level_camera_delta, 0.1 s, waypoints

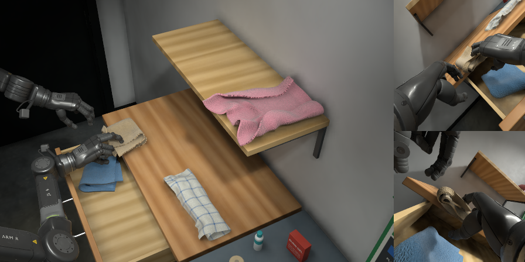R -281 1001 993, 65 64 42, 54 -77 34, 75, tips 15 2 125, 24 91 126, 7 92 125, -10 40 66, -22 39 60. L -387 955 1075, 34 94 5, -93 34 -11, 40, tips 15 -19 124, 24 -74 126, 6 -74 125, -10 -40 66, -21 -39 60. Base. Camera 1771, 0 68 73, 100 1 0

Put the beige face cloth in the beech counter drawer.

R505502503498502501497t500500500i500498500m499498500r500500499l500500500 L500500499499500502500t500500500i500500500m500500500r500500499l501500500 B500500500
